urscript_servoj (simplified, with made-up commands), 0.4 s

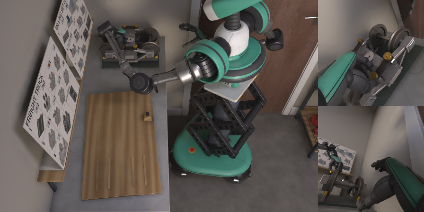R joints -29 34 -13 125 11 37 26, 364 -97 90, 70 69 -15, 29 -9 95, 96, tips 15 -12 123, 21 106 124, 4 106 125, -13 107 122, -28 104 102. L joints 66 45 -39 83 92 -88 -47, 552 214 142, 0 -1 -100, -26 97 -1, 15, tips 21 -31 124, 23 -63 125, 6 -59 124, -10 -41 57, -21 -41 52. Torso joints 254. Base. Camera -401 1117 1299, 37 -48 -79, -79 -61 -1
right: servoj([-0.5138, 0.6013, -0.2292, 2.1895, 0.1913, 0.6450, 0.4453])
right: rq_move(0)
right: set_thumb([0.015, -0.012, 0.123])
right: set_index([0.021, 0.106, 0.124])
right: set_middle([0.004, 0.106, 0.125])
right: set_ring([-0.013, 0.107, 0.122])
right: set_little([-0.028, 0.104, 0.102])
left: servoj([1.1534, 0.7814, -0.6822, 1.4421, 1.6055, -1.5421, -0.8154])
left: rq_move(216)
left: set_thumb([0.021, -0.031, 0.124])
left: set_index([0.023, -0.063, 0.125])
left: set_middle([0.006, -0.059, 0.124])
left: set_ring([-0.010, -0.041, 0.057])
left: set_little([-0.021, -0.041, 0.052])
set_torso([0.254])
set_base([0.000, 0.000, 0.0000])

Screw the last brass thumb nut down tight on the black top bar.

right: servoj([-0.5153, 0.6022, -0.2282, 2.1899, 0.1916, 0.6468, 0.4457])
left: servoj([1.1271, 0.8113, -0.6754, 1.5046, 1.5699, -1.4902, -0.7022])
left: rq_move(255)
left: set_thumb([0.015, -0.058, 0.113])
left: set_index([0.021, -0.047, 0.119])
left: set_middle([0.006, -0.051, 0.120])
left: set_ring([-0.010, -0.042, 0.056])
left: set_little([-0.021, -0.041, 0.051])
set_base([0.000, 0.000, 0.0006])
